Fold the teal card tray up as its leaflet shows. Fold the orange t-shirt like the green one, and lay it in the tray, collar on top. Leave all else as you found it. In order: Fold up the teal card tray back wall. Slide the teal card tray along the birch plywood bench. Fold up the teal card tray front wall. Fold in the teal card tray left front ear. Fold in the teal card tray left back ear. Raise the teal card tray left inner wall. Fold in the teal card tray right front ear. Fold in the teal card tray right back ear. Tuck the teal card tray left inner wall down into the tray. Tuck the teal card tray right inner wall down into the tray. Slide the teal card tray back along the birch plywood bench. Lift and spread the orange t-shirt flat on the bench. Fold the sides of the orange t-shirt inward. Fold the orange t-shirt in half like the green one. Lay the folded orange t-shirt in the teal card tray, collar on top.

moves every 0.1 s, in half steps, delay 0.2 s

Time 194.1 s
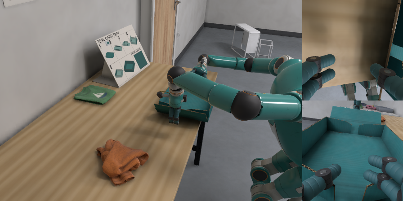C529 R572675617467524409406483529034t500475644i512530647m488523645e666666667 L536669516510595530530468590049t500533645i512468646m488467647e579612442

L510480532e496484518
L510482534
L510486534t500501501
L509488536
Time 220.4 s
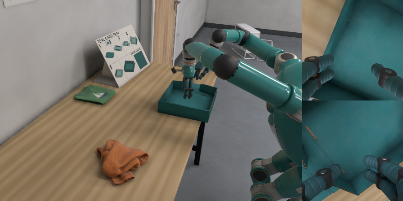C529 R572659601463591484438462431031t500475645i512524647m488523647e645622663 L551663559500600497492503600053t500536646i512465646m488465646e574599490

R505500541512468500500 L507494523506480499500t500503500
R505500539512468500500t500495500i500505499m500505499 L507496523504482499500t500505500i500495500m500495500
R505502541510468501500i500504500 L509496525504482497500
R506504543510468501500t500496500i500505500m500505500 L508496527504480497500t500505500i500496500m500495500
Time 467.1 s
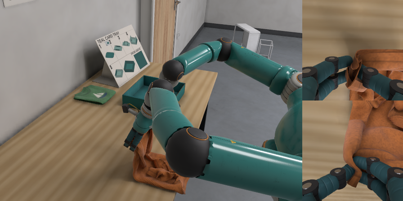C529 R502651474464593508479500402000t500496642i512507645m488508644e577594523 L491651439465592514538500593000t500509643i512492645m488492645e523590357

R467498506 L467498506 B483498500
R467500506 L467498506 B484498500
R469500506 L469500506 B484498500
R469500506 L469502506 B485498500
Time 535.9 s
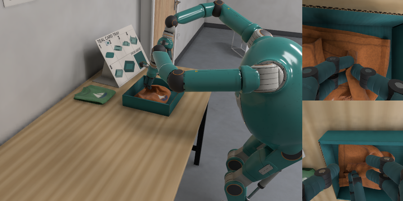C529 R519653626478595479592513463037t500472646i512526647m488527647e600582668 L506675600484593533542477587000t500505641i512494644m488492644e534625509

R475572476519500480500e435540429 L501484476521508491500
R478574483515500480500e446552436 L501488478519506492500
R483562490510500485500e457546446 L499484480515504494500
R489554494507500491500 L500488482513504494500
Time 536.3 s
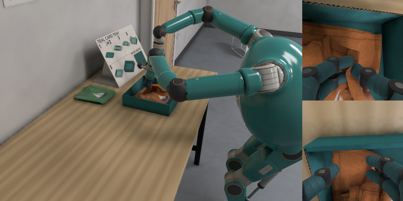C529 R513668621495600493593502463037t500472646i512527647m488527647e583589652 L507671594493587549545459580000t500505641i512494644m488492644e534629496

R494534497 L501496490
R498512500502500500500
hold
hold
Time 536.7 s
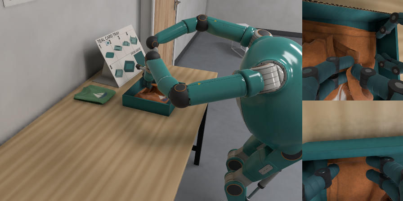C529 R511679619504600498593496463037t500472646i512527647m488527647e577597644 L506668591497582557545450574000t500505641i512494644m488492644e535630490

hold
hold
R500500500
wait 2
R502508498
R503518496500500498500
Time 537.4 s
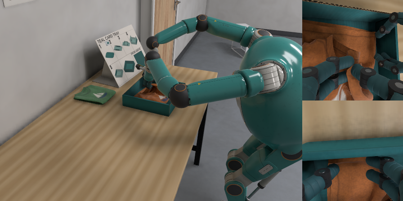C529 R511679619503600499593497463037t500472646i512527647m488527647e577597644 L506668591497583556545451574000t500505641i512494644m488492644e535630490

R502524498
R500524498
R500522500
R500516500
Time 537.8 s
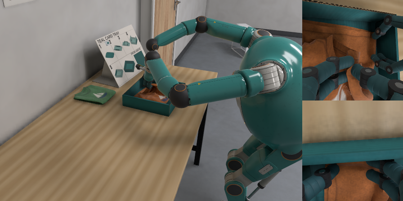C529 R511683619504600499593496463037t500472646i512527647m488527647e576599644 L506668591497583556545451574000t500505641i512494644m488492644e535630490

R500510500
Rt500499500
hold
hold
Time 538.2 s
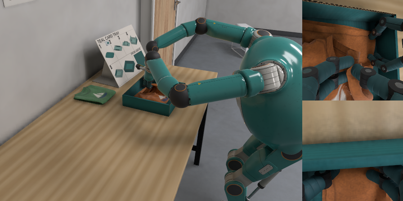C529 R511685619503600499593496463036t500473645i512527647m488527647e576601643 L507668591497583556545451574000t500505641i512494644m488492644e535630490

Rt500501500i500499500m500499500
Rt500506499i500494499m500494499
R500504500t500512497i500490498m500490498
Rt500515495i500488496m500488496
Rt500510497i500492498m500492498
Rt500503500m500496500
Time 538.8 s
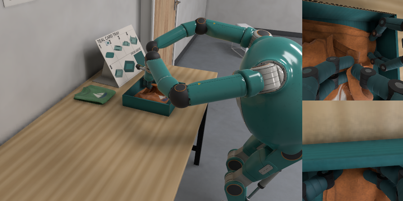C529 R511686619504600499593496463023t500480644i512520646m488521646e576601643 L507668591498583556545451574000t500505641i512494644m488492644e535630490

Rt500498502i500500501m500500501
Rt500496503i500503502m500502502
Rt500493503i500506502m500505502
Rt500491503i500507502m500507502
Rt500491502
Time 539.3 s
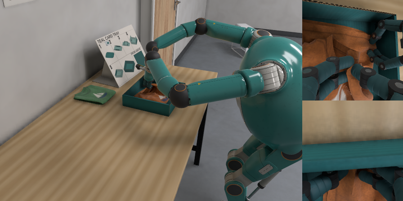C529 R511686619504600499593496463014t500485643i512516645m488516645e576601643 L507668591497583556545451574000t500505641i512494644m488492644e535630490

Rt500492502
Rt500498501i500499500m500499500
Rt500505499i500495499m500495499
Rt500512497i500490497m500490497
Rt500516494i500487496m500487496
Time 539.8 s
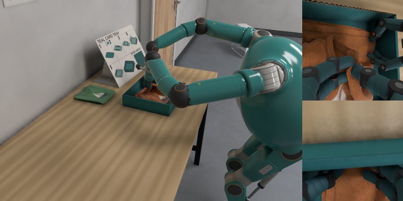C529 R511685619504600499593496463025t500479645i512522647m488522647e576601643 L507668591497583556545451574000t500505641i512494644m488492644e535630490

Rt500516493i500487495m500487495
Rt500512495i500490497m500489497
Ri500493498m500492498
Rt500506498
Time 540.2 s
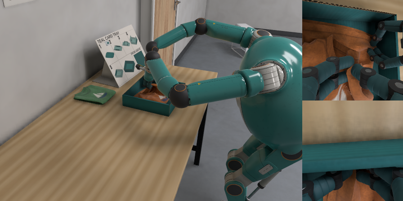C529 R511686619504600499593496463000t500493640i512510643m488510643e576601643 L506668591498583556545451574000t500505641i512494644m488492644e535630490

Rt500511495i500491497m500490496
Rt500515492i500487495m500487494
Rt500517491i500485494m500484493
Rt500519489i500484492m500483492
Rt500520488i500483492m500482492
Rm500482491
Rt500520488
Ri500482491
Rt500521487m500482491
hold
hold
Rm500481490
hold
hold
hold
hold
R500502500
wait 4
R500494500502500500500
R498486498508500499500
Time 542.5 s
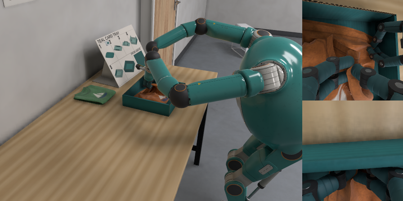C529 R511686619504600499593496463000t500496641i512508644m488507644e576601643 L507668591497583556545451574000t500505641i512494644m488492644e535630490

R497480494512500500500
R497476492514500500500
R497476490512500500500
R496480487510500499500e494480471
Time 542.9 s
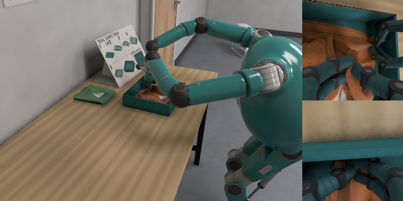C529 R511683618504600505593498463000t500496641i512508644m488507644e575600641 L506668591497583556545451574000t500505641i512494644m488492644e535630490

R496482485e495482475
R494482483e496492483
R492484483498500502500
R492490481494500503500 L500500500
